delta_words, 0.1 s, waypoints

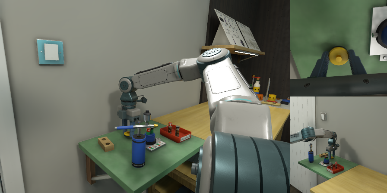R -67 327 713, 0 100 -1, 70 0 -72, 39. Base. Camera 1174, 1 21 98, 100 -3 0

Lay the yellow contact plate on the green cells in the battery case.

R up 30 tipaway 0 close 4 B500500500
